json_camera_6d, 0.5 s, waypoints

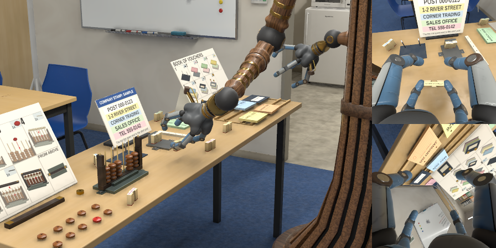R 465 -253 2767, -65 43 63, -52 -85 5, 149, tips 0 -84 178, 84 0 179, 0 84 179, -84 0 179. L -36 34 2184, -61 42 67, 12 -78 61, 79, tips 0 49 178, 48 0 178, 1 -50 179, -50 1 178. Base. Camera 772, -1 -96 -29
{"right": {"position": [0.465, -0.253, 2.767], "rotation": [-0.556, 0.294, -0.778, -0.517, -0.855, 0.046], "gripper": 0.149, "thumb": [0.000, -0.084, 0.178], "index": [0.084, 0.000, 0.179], "middle": [0.000, 0.084, 0.179], "ring": [-0.084, 0.000, 0.179]}, "left": {"position": [-0.036, 0.034, 2.184], "rotation": [-0.779, -0.459, -0.428, 0.125, -0.782, 0.610], "gripper": 0.079, "thumb": [0.000, 0.049, 0.178], "index": [0.048, 0.000, 0.178], "middle": [0.001, -0.050, 0.179], "ring": [-0.050, 0.001, 0.178]}, "base": [0.000, 0.000, 0.000]}

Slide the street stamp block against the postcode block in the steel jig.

{"right": {"position": [0.465, -0.253, 2.767], "rotation": [-0.555, 0.293, -0.778, -0.517, -0.855, 0.047], "gripper": 0.149, "thumb": [0.000, -0.084, 0.178], "index": [0.085, 0.000, 0.179], "middle": [0.000, 0.085, 0.179], "ring": [-0.084, 0.000, 0.179]}, "left": {"position": [-0.091, -0.024, 2.300], "rotation": [-0.756, -0.417, -0.505, 0.004, -0.774, 0.633], "gripper": 0.077, "thumb": [0.000, 0.050, 0.178], "index": [0.048, 0.000, 0.178], "middle": [0.000, -0.048, 0.178], "ring": [-0.049, 0.000, 0.178]}, "base": [0.000, 0.000, 0.000]}
